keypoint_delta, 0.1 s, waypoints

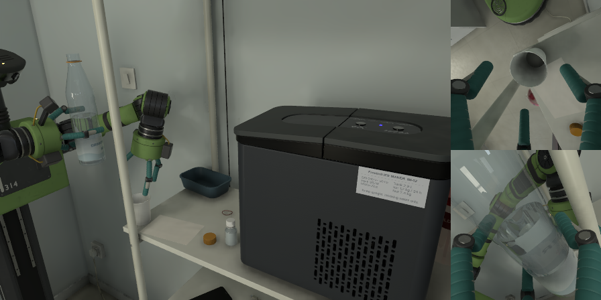R -340 232 805, 60 5 80, 80 0 -60, 81. L -246 412 848, -28 96 -2, 53 17 83, 89. Camera 530, -1 35 94, 100 4 0

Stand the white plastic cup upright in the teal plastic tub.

R500499501503500497496500502 L505513496495498504495498504
